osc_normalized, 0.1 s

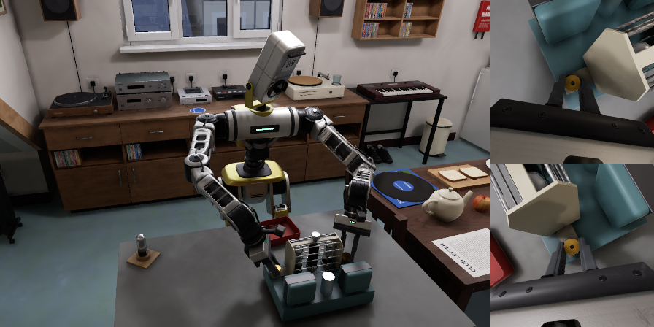R 636 -100 78, 12 49 -87, 97 -24 0, 23. L 624 137 77, 41 -28 -87, -56 -83 0, 23. Base. Camera 1403 -371 856, -86 20 -47, 21 98 1

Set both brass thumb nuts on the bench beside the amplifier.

[0.002, -0.002, 0.000, 0.002, -0.003, 0.020, 1.00, 0.003, 0.002, 0.000, 0.000, 0.000, 0.000, 1.00, 0.000, 0.000, 0.000]
